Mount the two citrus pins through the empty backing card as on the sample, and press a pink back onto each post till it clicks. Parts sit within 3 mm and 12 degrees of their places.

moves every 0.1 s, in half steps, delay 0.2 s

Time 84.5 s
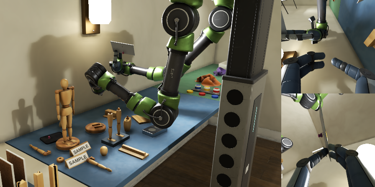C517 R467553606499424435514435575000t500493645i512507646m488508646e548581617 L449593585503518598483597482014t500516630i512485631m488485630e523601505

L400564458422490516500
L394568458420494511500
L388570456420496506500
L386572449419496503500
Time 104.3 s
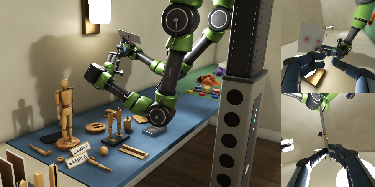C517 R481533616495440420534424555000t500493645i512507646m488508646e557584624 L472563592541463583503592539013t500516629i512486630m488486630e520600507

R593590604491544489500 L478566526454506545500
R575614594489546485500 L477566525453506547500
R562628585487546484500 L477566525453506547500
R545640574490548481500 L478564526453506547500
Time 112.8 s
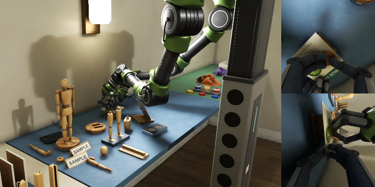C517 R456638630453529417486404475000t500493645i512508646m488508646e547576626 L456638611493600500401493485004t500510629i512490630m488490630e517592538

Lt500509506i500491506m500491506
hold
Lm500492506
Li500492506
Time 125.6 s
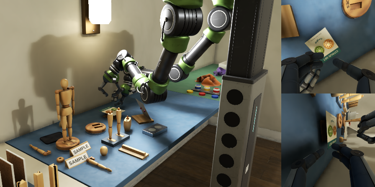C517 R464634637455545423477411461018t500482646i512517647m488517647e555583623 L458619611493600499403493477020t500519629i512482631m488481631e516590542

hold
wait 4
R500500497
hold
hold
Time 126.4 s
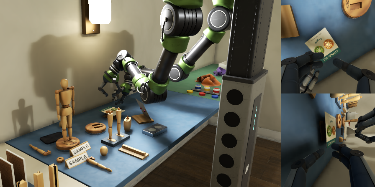C517 R465634637455545423477411461017t500482646i512517647m488517647e555583623 L458619611493600499403493477020t500519629i512482631m488481631e516590542

R500498497
hold
hold
hold
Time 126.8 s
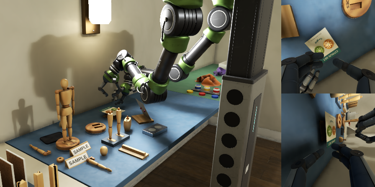C517 R464634637455545423477411461017t500482646i512517647m488517647e555583623 L458619611493600499403493477020t500519629i512482631m488481631e516590542

hold
hold
hold
hold
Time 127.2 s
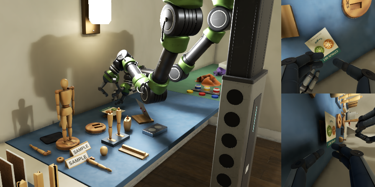C517 R464634637455545423477411461017t500482646i512517647m488517647e555583623 L458619611493600499403493477020t500519629i512482631m488481631e516590542

done
